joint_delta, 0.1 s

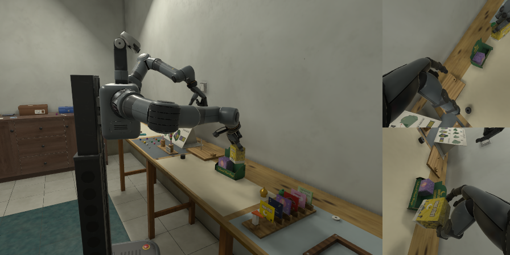R joints 44 83 -48 121 88 -35 -46, 590 -197 198, 53 -2 -85, 12 99 5, 39, tips 17 10 121, 27 87 122, 6 45 63, -14 43 57. L joints 143 82 -124 136 99 -60 68, 471 138 336, -21 2 -98, -97 8 21, 60, tips 17 6 124, 28 -98 125, 6 -44 74, -13 -40 66. Torso joints 663. Base. Camera 114 -1160 518, 23 95 -21, 97 -24 2

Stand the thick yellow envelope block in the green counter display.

R524447509452654439289485t502512498i499481498m500500500r500500500 L498500498502497502502501i500500500m500500499r500500499 T502 B500500500
